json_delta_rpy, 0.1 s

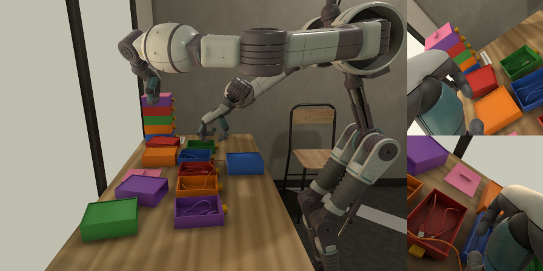R 586 91 124, -1 0 -100, 100 -2 -1, 16, tips 24 32 133, 26 83 135, 9 55 93. L 819 139 305, 0 0 -100, 2 100 0, 24, tips 24 -27 133, 25 -89 136, 9 -54 93. Base. Camera 589 1196 509, 3 -95 -31, -100 -3 -3

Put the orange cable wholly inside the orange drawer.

{"right": {"position": {"x": 5.0, "y": 3.9, "z": -10.1}, "rotation": {"roll": -0.4, "pitch": -0.2, "yaw": 0.4}, "grip": 0.09, "thumb": {"thumb_x": 0.0, "thumb_y": 1.0, "thumb_z": 0.0}, "index": {"index_x": 0.0, "index_y": -2.0, "index_z": 0.0}}}
